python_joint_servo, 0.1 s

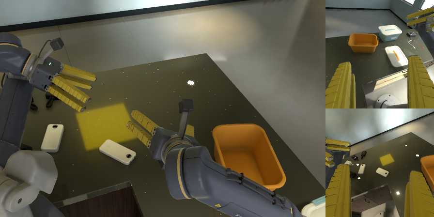R joints 101 31 -27 133 -123 112 39, 377 -65 545, 52 74 -42, 66 -66 -36, 110. L joints 97 46 -18 135 -110 113 25, 351 168 522, 53 -71 -46, -70 -68 24, 106. Camera -63 -416 1121, 58 46 -68, 66 -75 6
right.servo_j([1.765, 0.547, -0.469, 2.321, -2.155, 1.963, 0.687])
right.gripper.move(0.110)
left.servo_j([1.685, 0.807, -0.307, 2.359, -1.911, 1.968, 0.435])
left.gripper.move(0.106)

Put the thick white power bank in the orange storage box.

left.servo_j([1.652, 0.907, -0.374, 2.367, -1.936, 2.029, 0.453])
left.gripper.move(0.099)
